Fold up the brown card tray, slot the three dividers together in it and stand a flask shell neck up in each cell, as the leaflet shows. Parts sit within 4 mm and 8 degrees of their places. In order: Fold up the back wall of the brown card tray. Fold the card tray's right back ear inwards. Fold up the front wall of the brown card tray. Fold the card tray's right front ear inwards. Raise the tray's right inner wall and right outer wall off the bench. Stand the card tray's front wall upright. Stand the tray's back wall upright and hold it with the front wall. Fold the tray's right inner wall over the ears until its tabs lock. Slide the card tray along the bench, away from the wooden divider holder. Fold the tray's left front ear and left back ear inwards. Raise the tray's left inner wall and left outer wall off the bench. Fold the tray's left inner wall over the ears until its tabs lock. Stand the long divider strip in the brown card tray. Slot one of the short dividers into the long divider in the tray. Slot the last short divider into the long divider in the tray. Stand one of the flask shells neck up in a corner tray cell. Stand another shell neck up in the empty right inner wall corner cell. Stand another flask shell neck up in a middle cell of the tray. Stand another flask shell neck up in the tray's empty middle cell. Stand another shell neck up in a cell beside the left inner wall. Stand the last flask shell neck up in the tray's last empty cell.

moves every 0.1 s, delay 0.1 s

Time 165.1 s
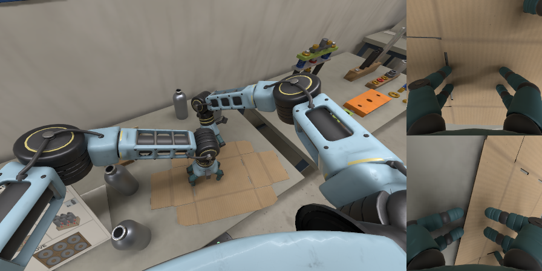C552 R506642344520591464546459421029t519477609i519523609m481523609r481475610e550558323 L496640310499600500597501523081t518551631i519453631m481452631r481550630e427562288

R502496499477495520500r500509496
R502497498484497515500r500510496
hold
hold
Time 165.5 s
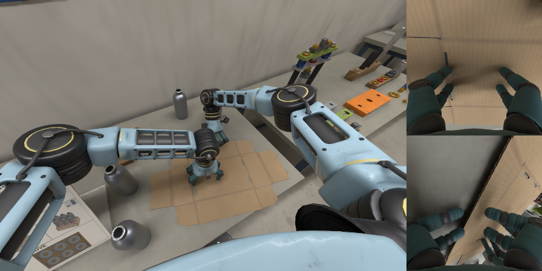C552 R506641343505583445559453435029t519477609i519523609m481523609r481476609e550564322 L495640310499600500597501523081t518551631i519453631m481452631r481550630e426562288

hold
hold
R499499495496511504500
R498497491494522507500
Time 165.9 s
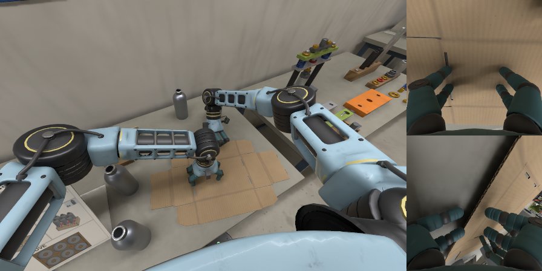C552 R506641343503582443560453435029t519477609i519523609m481523609r481477609e550565322 L496640310499600500597501523081t518551631i519453631m481452631r481550630e427562288

R497496489493533509500
R496496488494538508500
R494497488495541505500
R493497490496541502500e548495488
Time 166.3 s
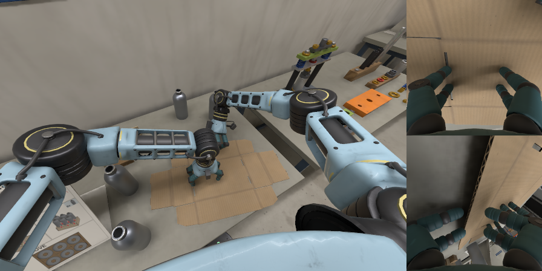C552 R504640341476578442539453421029t519477609i519523609m481523609r481478608e561565321 L495640310499600500597501523081t518551631i519453631m481452631r481550630e426562288

R494498494497539502500r500507498e542493488
R496498499498535503500e540494485
R497498503499533505500e537497484
R499498506499531504500
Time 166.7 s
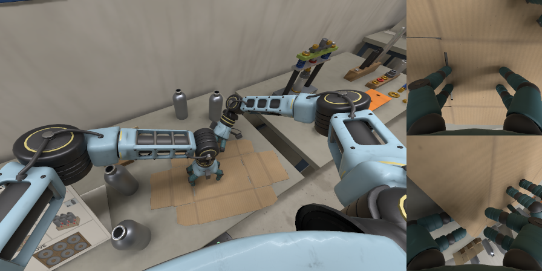C552 R502639340452576456504451413029t519477609i519523609m481523609r481480609e575563317 L495640310499600500597501523081t518551631i519453631m481452631r481550630e426562288

R503497506497524496500r500504498
R507497506494516486500r500500499
R510496505491509479500r500495501
R512495503491504476500t500503499r500494502
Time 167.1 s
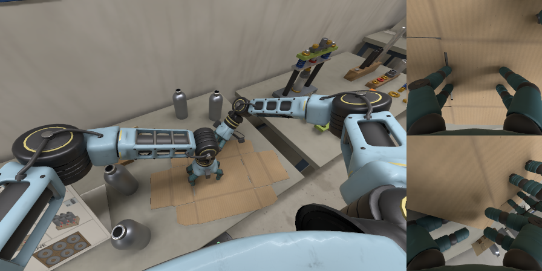C552 R502638342447577466479449417031t519475610i519523609m481523609r481483607e582562315 L495640311499600500597501523081t518551631i519453631m481452631r481550630e426562288

R519490495498492477500t500503498r500495502
R524485487506481481500
R521486487507480488500t500504497
R513491491505486493500
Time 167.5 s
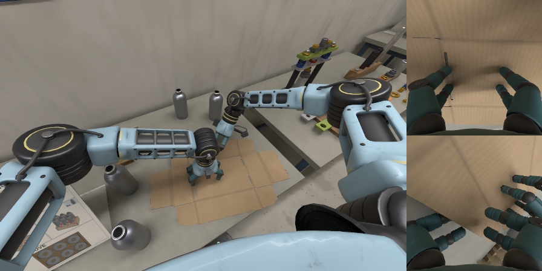C552 R509636340469587462475454415032t519475611i519523609m481523609r481478609e578556317 L496640310499600500597501523081t518551631i519453631m481452631r481550630e426562288

Rt500505497
Rt500505497
hold
R500499500500501500500t500504497
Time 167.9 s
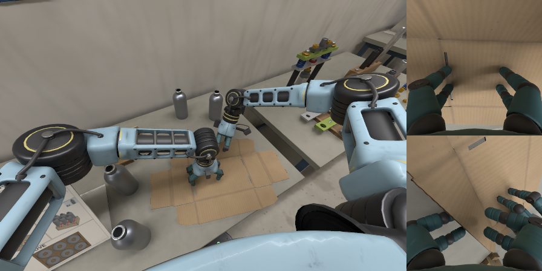C552 R511634338476589462481457412030t519477609i519523609m481523609r481478609e579553317 L495640310499600500597501523081t518551631i519453631m481452631r481550630e426562288

hold
hold
hold
R500500501
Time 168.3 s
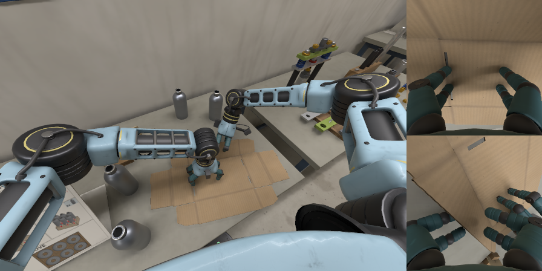C552 R511634338476589462480457412029t519478609i519523609m481523609r481478609e579553317 L495640310499600500597501523081t518551631i519453631m481452631r481550630e426562288

R504497494502495497500
R511492483506484493500
R515490475509476490500
R515492473510474490500e503481498
R512495476509476491500
